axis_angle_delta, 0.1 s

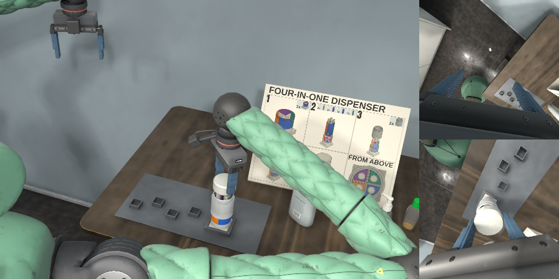R 452 -474 909, 0 0 -100, 94 33 0, 58. L 794 -74 1095, 0 0 -100, 0 -100 0, 110. Camera -445 -336 1661, 82 -8 -57, -6 -100 5

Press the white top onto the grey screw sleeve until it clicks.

right position: -0.4 0.3 -0.2; rotation: 0.92 0.28 -0.27 0.1; gripper: 4.8
left position: 0.0 0.0 0.0
